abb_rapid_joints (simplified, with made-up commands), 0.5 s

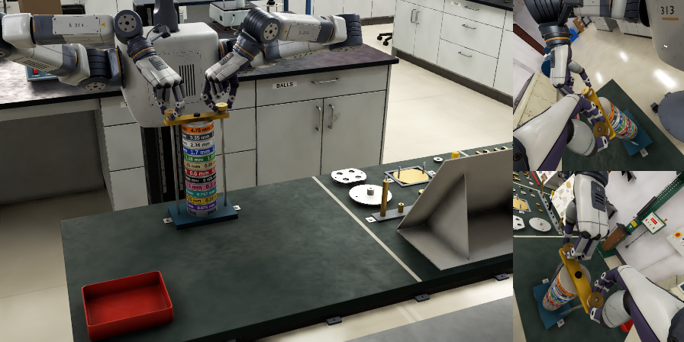R joints 130 46 -99 129 95 -64 54, 411 -68 311, 0 1 -100, 83 56 1, 22, tips 14 28 124, 24 65 125, 6 65 125, -10 42 56, -22 42 51. L joints 113 46 -88 113 127 -66 -24, 407 64 310, 0 0 -100, 3 100 0, 22, tips 16 -27 124, 23 -64 125, 6 -65 125, -10 -43 56, -22 -41 51. Torso joints 599. Base. Camera 1772 -300 800, -85 29 -43, 32 95 -1
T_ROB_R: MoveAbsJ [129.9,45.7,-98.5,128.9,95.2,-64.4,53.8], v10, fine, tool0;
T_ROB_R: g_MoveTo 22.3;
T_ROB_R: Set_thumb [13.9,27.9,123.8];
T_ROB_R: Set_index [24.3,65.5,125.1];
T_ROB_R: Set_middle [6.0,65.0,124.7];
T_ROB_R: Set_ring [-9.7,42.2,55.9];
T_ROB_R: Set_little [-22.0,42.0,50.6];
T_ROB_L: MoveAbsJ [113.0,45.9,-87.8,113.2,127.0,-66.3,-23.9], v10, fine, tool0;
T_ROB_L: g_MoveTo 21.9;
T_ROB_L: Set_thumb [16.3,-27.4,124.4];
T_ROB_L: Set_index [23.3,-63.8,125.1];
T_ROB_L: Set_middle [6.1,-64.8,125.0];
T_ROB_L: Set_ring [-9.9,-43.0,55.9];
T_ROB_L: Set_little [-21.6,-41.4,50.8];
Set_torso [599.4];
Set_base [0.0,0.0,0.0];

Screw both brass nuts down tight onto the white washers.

T_ROB_R: MoveAbsJ [133.4,42.5,-100.8,129.9,92.4,-68.2,68.0], v30, fine, tool0;
T_ROB_R: g_MoveTo 7.8;
T_ROB_R: Set_thumb [21.9,52.0,115.8];
T_ROB_R: Set_index [21.7,52.7,121.1];
T_ROB_R: Set_middle [5.3,54.4,120.8];
T_ROB_R: Set_ring [-10.7,43.2,55.9];
T_ROB_R: Set_little [-21.5,41.6,50.8];
T_ROB_L: MoveAbsJ [109.7,43.2,-85.1,109.1,131.0,-71.7,-35.4], v40, fine, tool0;
T_ROB_L: g_MoveTo 6.9;
T_ROB_L: Set_thumb [11.3,-53.5,115.4];
T_ROB_L: Set_index [22.1,-52.9,121.8];
T_ROB_L: Set_middle [5.9,-54.5,120.6];
T_ROB_L: Set_ring [-10.2,-42.4,56.2];
T_ROB_L: Set_little [-21.3,-41.4,50.7];
Set_torso [600.5];
